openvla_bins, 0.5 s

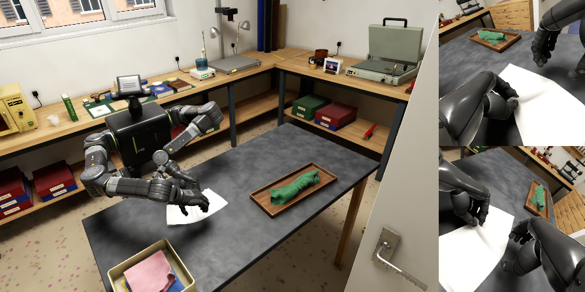R -102 249 1026, 5 77 64, 85 -37 38, 48, tips 15 16 124, 21 78 125, 4 78 125, -13 79 121, -28 80 109. L -121 228 1139, 14 97 19, -99 15 0, 0, tips 17 -44 122, 23 -56 127, 4 -52 125, -13 -47 121, -28 -49 109. Base. Camera 823, -8 -84 -54

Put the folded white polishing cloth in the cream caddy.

138 140 152 122 117 117 126 128 128 128 128 128 128 128 128 128 128 128 128 128 128 128 128 128 128 128 128 128 0 128 128 128 128 128 128 128 128 128 128 128 128 128 128 128 128 128 128
